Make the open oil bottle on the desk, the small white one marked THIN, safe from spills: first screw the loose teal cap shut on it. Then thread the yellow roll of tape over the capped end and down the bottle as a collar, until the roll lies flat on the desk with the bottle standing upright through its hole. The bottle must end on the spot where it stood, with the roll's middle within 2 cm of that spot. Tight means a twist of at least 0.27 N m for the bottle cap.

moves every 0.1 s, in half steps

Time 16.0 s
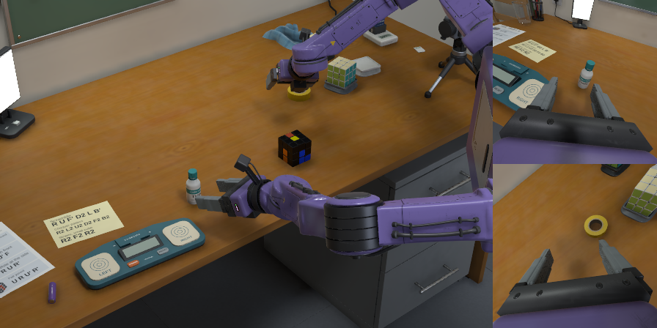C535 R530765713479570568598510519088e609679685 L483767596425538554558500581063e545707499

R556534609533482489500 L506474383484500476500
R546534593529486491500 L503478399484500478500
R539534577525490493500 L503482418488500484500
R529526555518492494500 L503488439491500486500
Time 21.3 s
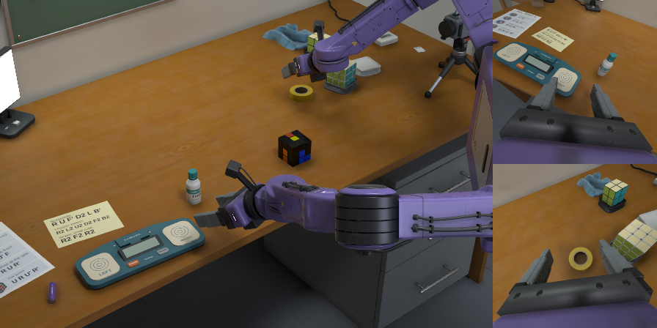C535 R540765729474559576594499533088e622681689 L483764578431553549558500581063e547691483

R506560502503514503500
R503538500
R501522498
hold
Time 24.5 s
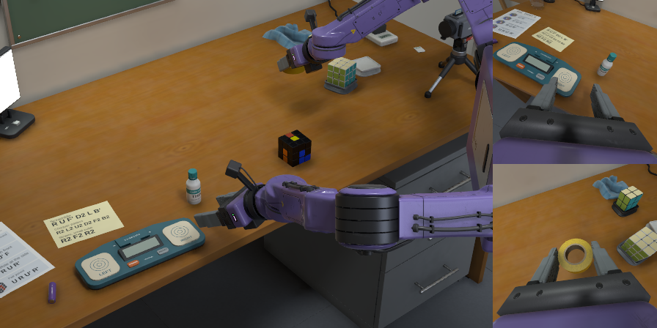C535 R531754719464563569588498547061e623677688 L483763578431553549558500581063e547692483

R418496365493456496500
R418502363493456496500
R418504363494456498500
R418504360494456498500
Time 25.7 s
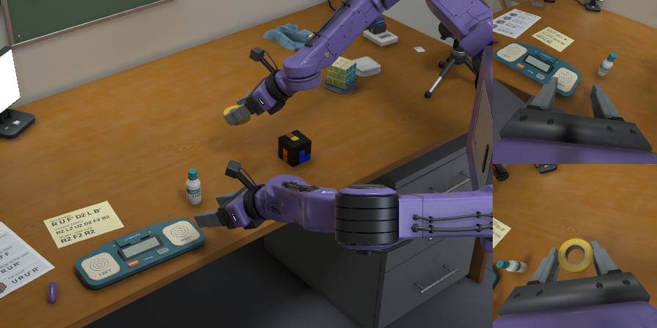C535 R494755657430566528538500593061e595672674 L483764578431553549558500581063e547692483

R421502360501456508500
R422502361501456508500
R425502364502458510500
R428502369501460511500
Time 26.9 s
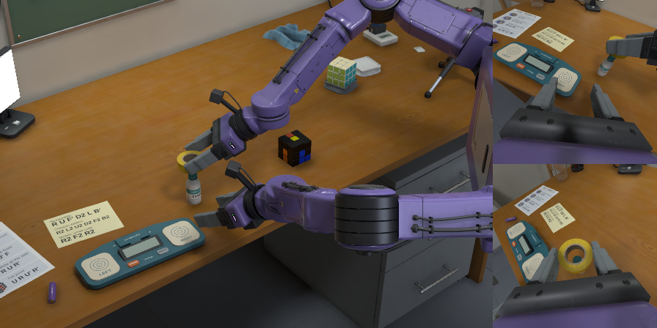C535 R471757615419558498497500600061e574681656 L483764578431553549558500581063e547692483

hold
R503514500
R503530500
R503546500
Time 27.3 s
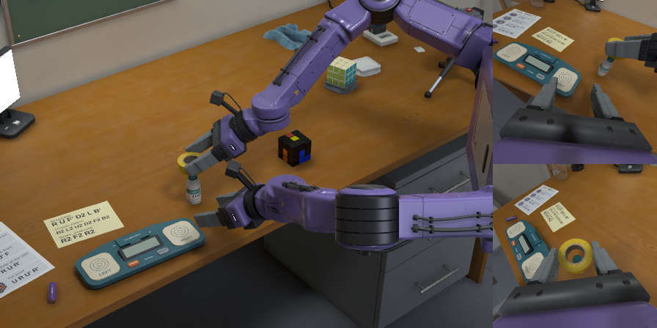C535 R471759615419558498497500600061e574682657 L483763578431553549558500581063e547692483

R502556501
R500564500
R500566500
R501566498
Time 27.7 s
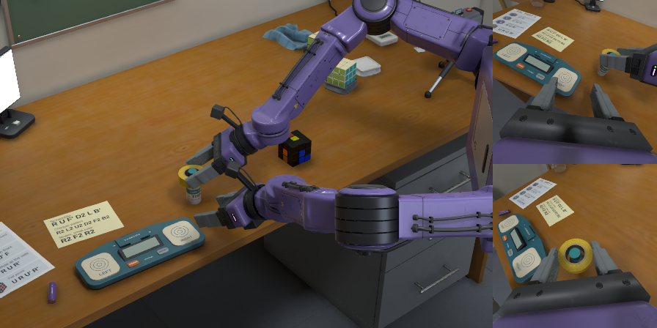C535 R471768615419558498497500600061e572688656 L483763578431553549558500581063e547692483

R500564500
R503558500
R500550500
R503540500
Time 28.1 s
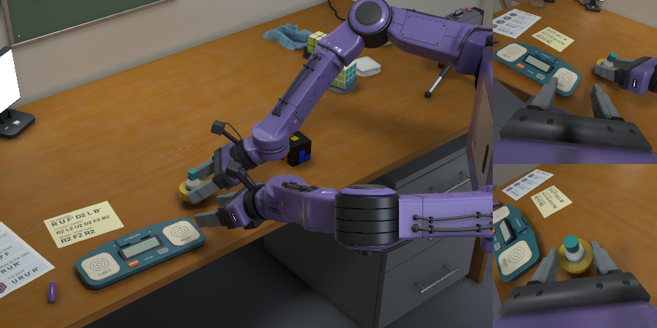C535 R471778615419558498497500600061e571695655 L483764578431553549558500581063e547692483

R500532500
hold
R500510500
hold
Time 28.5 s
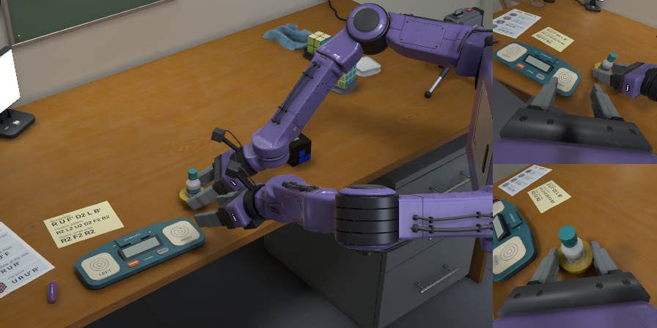C535 R471782615419558498497500600061e570699655 L483763578431553549558500581063e547692483

hold
hold
R500500500500500500519
hold
hold
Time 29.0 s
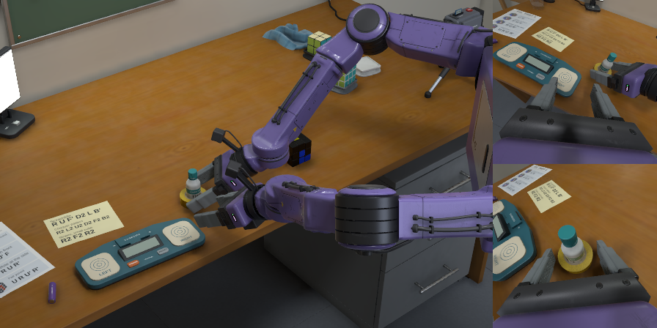C535 R471782615419558498497500600080e570699655 L483763578431553549558500581063e547692483

hold
R506488500
R510466501e506464505
R520440501e512444513
R533416502e524424524
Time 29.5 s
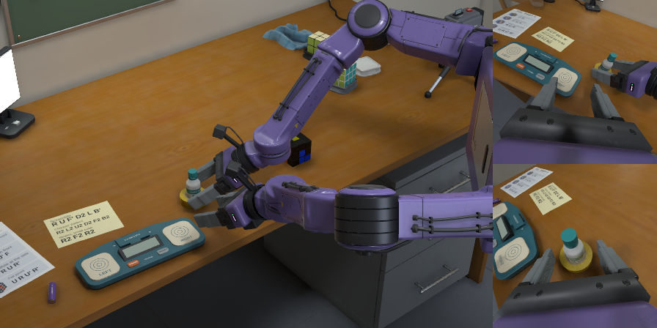C535 R472778615419558498497500600080e571695656 L483764578431553549558500581063e547692483

R547404501e535418533
R560400501e545418539
R564406503
R560418501
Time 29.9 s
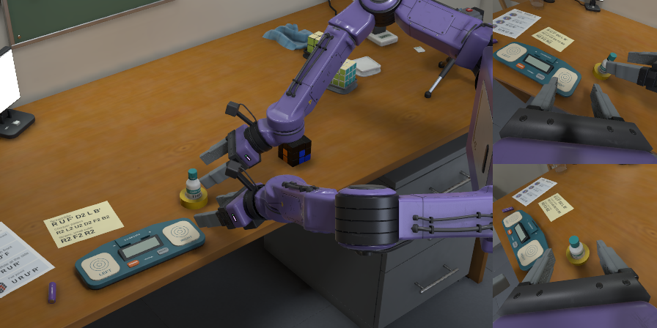C535 R480763615418558498497500600080e577683661 L483764578431553549558500581063e547692483

R548440499
R530462499
hold
hold
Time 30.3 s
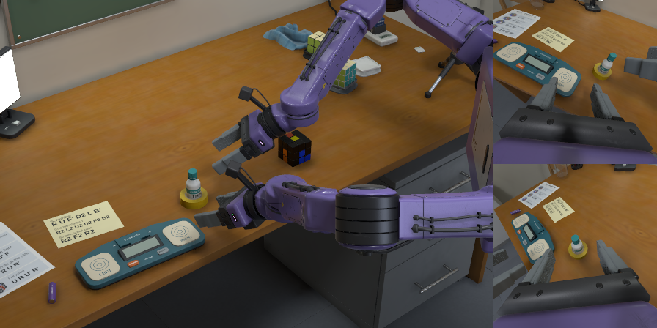C535 R486756615418558498497500600080e582677664 L483763578431553549558500581063e547692483

hold
hold
hold
hold
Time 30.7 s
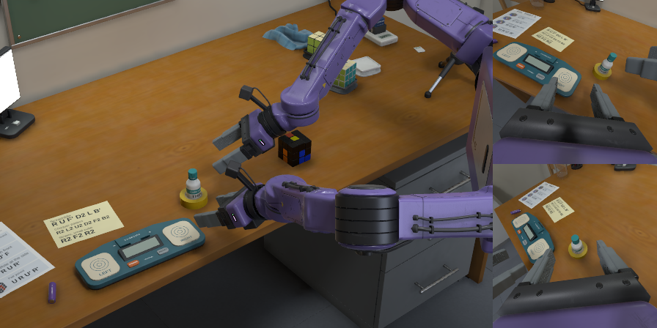C535 R486756616419558498497500600080e582677665 L483763578431553549558500581063e547692483

hold
hold
hold
hold
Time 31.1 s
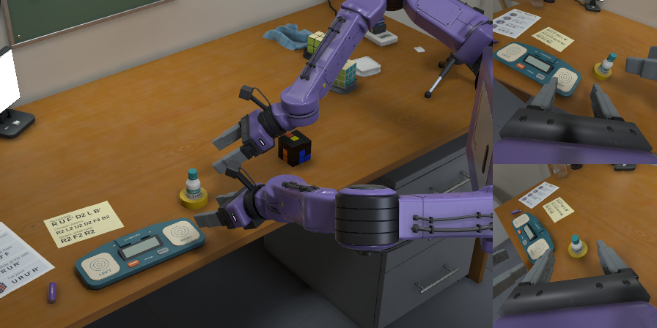C535 R486756616419558498497500600080e582677665 L483763578431553549558500581063e547692483

done
